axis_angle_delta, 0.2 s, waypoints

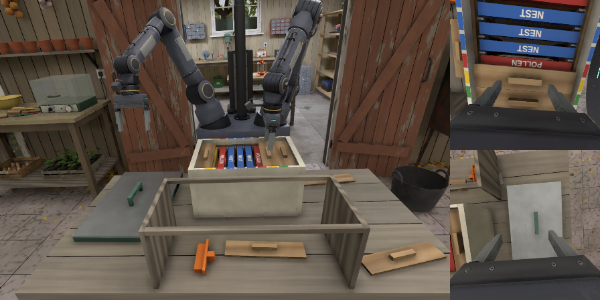R 407 -411 342, 26 0 -97, 0 -100 0, 92. L 376 94 254, 0 -7 -100, -100 0 0, 92. Base. Camera 1251 -23 639, -90 -6 -43, -4 100 -5

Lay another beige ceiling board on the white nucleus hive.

right position: 0.0 0.0 0.0
left position: 1.7 -0.3 3.6; rotation: -0.99 -0.16 0.00 0.5; gripper: 5.2
base: 0.0 0.0 0.0
